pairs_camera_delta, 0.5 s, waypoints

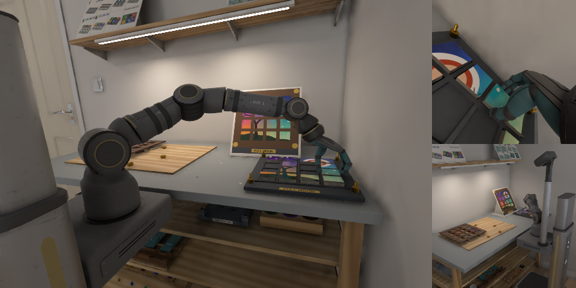R 348 81 651, 6 97 22, 93 3 -36, 43, tips 13 11 104, 18 67 105, 4 67 105. Base. Camera 273, -6 -97 -22

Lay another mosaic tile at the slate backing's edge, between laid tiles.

position x=+0 y=+1 z=+0 rotation rx=+0.0 ry=+0.0 rz=+0.1 grip=+4 thumb thumb_x=+0 thumb_y=-1 thumb_z=+0 index index_x=+0 index_y=+3 index_z=+0 middle middle_x=+0 middle_y=+2 middle_z=+0 | base forward=+0 left=+0 turn_left=+0.0
